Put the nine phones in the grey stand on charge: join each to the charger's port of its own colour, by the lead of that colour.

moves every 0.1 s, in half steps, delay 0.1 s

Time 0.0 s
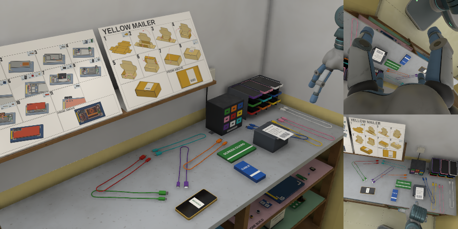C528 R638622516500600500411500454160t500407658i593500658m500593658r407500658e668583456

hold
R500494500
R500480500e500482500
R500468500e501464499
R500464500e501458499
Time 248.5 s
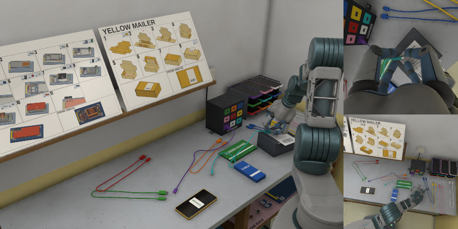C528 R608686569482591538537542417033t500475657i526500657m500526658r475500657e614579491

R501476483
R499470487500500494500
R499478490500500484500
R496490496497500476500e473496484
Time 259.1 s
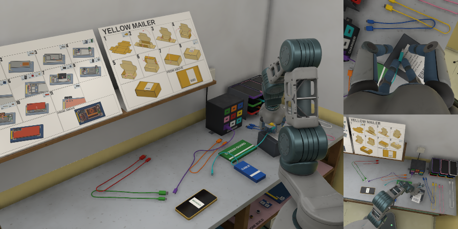C528 R609688572522588541533533412035t500460658i540500657m500514661r483500659e595580494

hold
Rm500492495r513500496
hold
Rm500491494
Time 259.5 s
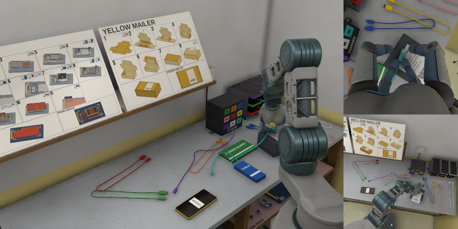C528 R609688572522588541533533412035t500460658i540500657m500514660r483500659e595580494

Rm500487493
Rm500484491r508500497
Rm500482490
hold
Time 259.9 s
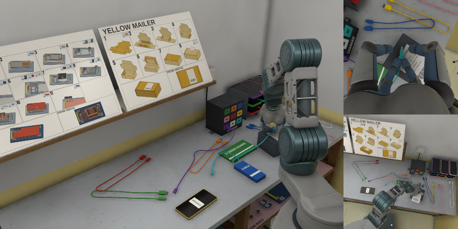C528 R609689572522588541533533411034t500460658i540500657m500513659r488500659e595581494

hold
hold
Rt500516500i489500500m500499498r498500498
Rm500498497r495500499
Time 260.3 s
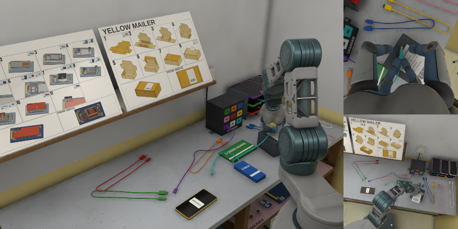C528 R609689572522588541533533411033t500460658i540500657m500512658r489500659e595581494

Ri490500500r492500500
Rm500494496r496500499
Rt500501500m500494497r500500499
Rm500494499r506500498
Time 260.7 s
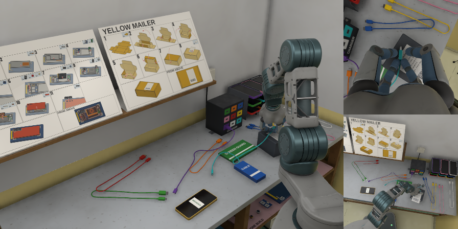C528 R609689572523588541533533411017t500476658i529500658m500512656r483500658e595581494

Rm500496501r511500498
Rr509500500
Rm500500502r509500499
Rm500503502r511500498
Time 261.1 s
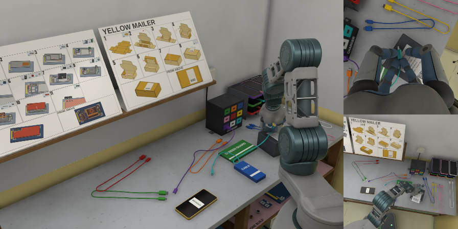C528 R609689572522588541533533411014t500476658i529500657m500509657r485500659e595581494

Rm500505502r513500495
Rm500506501r514500493
hold
hold
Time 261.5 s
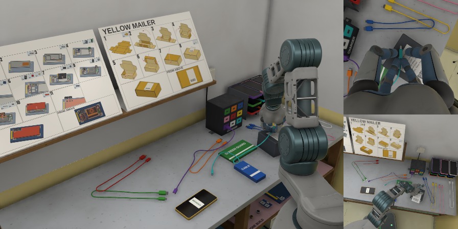C528 R609688572522588541533533411017t500476658i529500657m500512659r490500659e595580494

hold
R501502501m500495498r489500502
Rt500502500m500492496r491500501
Rt500510500m500489495r491500501
